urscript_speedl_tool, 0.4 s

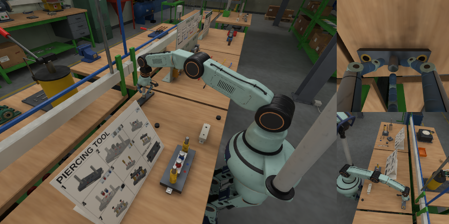R -147 644 927, -11 99 9, -85 -5 -53, 39, tips 0 -29 145, 24 14 145, -23 13 145. Base. Camera 704, 2 66 75, 100 -4 0

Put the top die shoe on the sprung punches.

speedl(in_tool([0.005, -0.002, 0.037, 0.00, 0.00, 0.00]), a=5)
rq_move(202)
set_thumb([0.000, 0.004, 0.001])
set_index([-0.006, -0.003, 0.000])
set_middle([0.006, -0.003, 0.000])
set_base([0.000, 0.000, 0.000])
